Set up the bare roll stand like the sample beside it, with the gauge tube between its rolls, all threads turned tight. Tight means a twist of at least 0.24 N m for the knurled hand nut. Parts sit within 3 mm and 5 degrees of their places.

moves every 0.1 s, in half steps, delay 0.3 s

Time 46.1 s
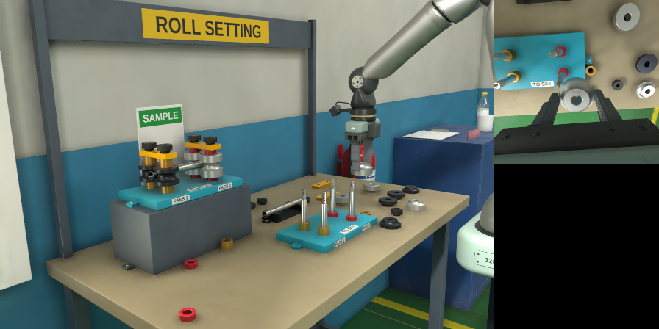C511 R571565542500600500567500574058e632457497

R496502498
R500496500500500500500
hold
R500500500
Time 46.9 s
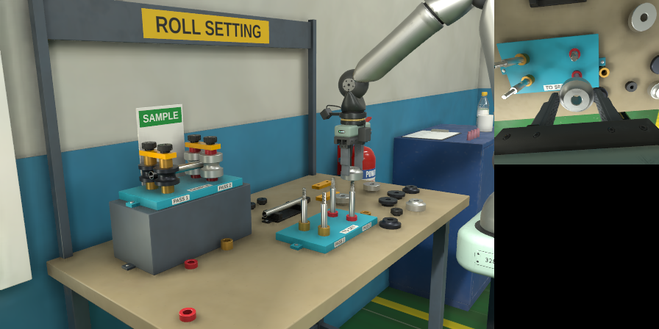C511 R567568538500600500567500574058e629458499

R501532502
R501528502
R500538500
R500552500
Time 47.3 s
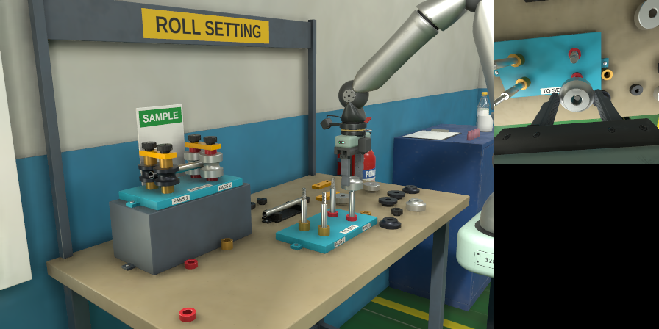C511 R567576538500600500567500574058e626459503

R500558500
R500552500
R500538500
R500524500
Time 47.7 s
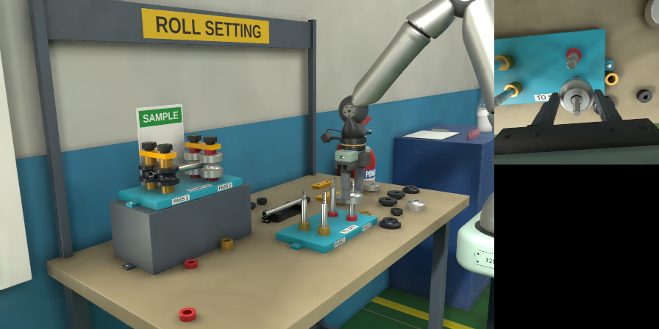C511 R567587539500600500567500574058e620462508

R500510500
hold
hold
R500500500500500500510
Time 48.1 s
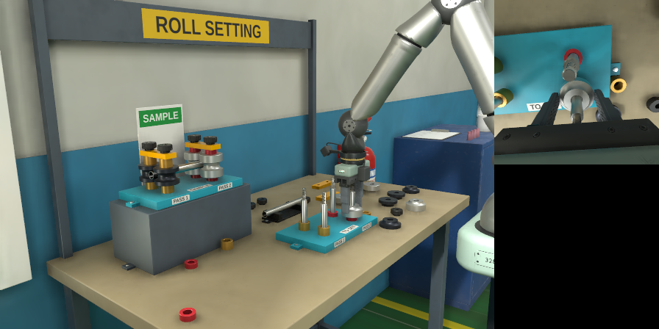C511 R567594539500600500567500574058e615464511

R500500500500500500508
hold
hold
R502496499
R507476500
